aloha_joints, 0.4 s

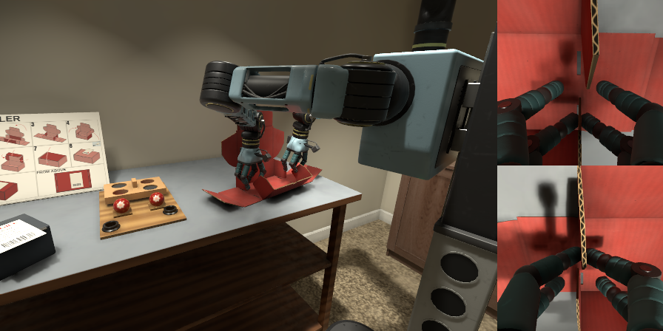R joints 89 35 -104 105 -103 74 163, 464 -104 63, 14 0 -99, -1 100 -1, 0, tips 19 -4 129, 19 9 126, -19 25 131, -19 -25 131. L joints 93 27 -112 89 -87 69 151, 493 105 44, 1 0 -100, -1 100 0, 32, tips 19 24 131, 19 -24 131, -19 -7 126, -19 7 126. Torso joints 663. Base. Camera -147 684 385, 71 -64 -30, -66 -75 2
[1.620, 0.478, -1.962, 1.553, -1.524, 1.197, 2.638, 0.29, 0.019, 0.024, 0.131, 0.019, -0.024, 0.131, -0.019, -0.007, 0.126, -0.019, 0.007, 0.126, 1.548, 0.615, -1.819, 1.841, -1.800, 1.285, 2.837, 0.00, 0.019, -0.004, 0.129, 0.019, 0.009, 0.126, -0.019, 0.025, 0.131, -0.019, -0.025, 0.131, 0.663, 0.000, 0.000, 0.000]

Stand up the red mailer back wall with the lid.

[1.617, 0.475, -1.962, 1.544, -1.520, 1.198, 2.632, 0.29, 0.019, 0.024, 0.131, 0.019, -0.024, 0.131, -0.019, 0.004, 0.121, -0.019, -0.004, 0.121, 1.515, 0.576, -1.823, 1.737, -1.811, 1.250, 2.784, 0.00, 0.019, 0.010, 0.122, 0.019, -0.004, 0.119, -0.019, 0.025, 0.131, -0.019, -0.025, 0.131, 0.662, 0.000, 0.000, 0.000]
